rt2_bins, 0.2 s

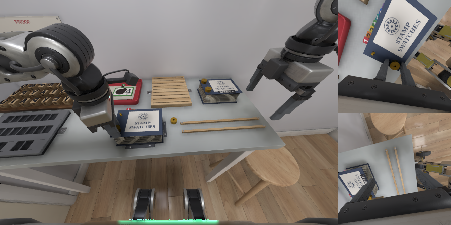R 361 -270 122, 0 0 -100, -100 -7 0, 110. L 300 156 67, 0 0 -100, -94 -35 0, 32. Base. Head 0 49. Camera 118 0 342, 66 0 -75, 0 -100 0

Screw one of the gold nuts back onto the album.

0 128 128 128 128 128 128 0 128 128 128 128 128 189 182 128 128 128 128 128
